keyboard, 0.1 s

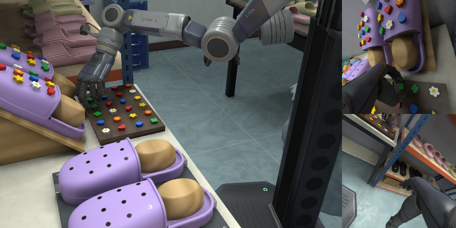R 201 511 1246, 0 100 0, -100 0 -9, 96, tips 15 -12 123, 21 106 124, 4 106 125, -13 107 122, -28 104 102. L -217 482 884, 0 100 0, 51 0 86, 30, tips 15 -25 124, 24 -69 125, 7 -70 125, -10 -40 66, -21 -39 59. Base. Camera 523, 0 51 86, 100 -1 0

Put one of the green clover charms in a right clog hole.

-
